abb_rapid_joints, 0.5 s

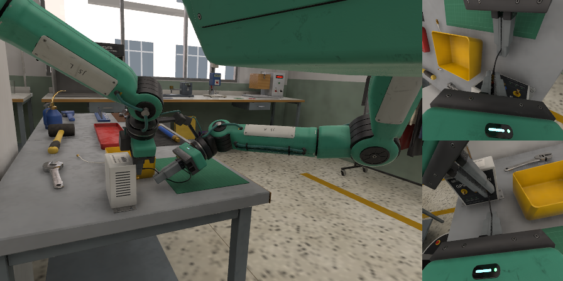R joints 18 28 -40 89 -95 50 -66, 546 -50 27, 16 85 -50, 98 -20 -2, 1. L joints 82 15 -122 103 -141 60 11, 554 7 61, 48 -9 -87, -86 17 -49, 7. Torso joints 747. Base. Camera -74 249 296, 78 -58 -23, -59 -81 5
T_ROB_R: MoveAbsJ [18.2,27.6,-39.5,89.3,-94.5,50.3,-65.7], vmax, fine, tool0;
T_ROB_R: g_MoveTo 1.0;
T_ROB_L: MoveAbsJ [82.2,15.3,-122.3,102.6,-141.0,60.4,10.6], vmax, fine, tool0;
T_ROB_L: g_MoveTo 7.4;
Set_torso [746.6];
Set_base [0.0,0.0,0.0];

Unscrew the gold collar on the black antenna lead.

T_ROB_R: MoveAbsJ [18.1,27.6,-39.5,89.4,-94.6,50.3,-65.6], vmax, fine, tool0;
T_ROB_R: g_MoveTo 0.0;
T_ROB_L: MoveAbsJ [82.2,15.5,-122.2,102.4,-140.5,59.9,10.3], vmax, fine, tool0;
T_ROB_L: g_MoveTo 18.4;
Set_base [-0.2,0.1,0.0];
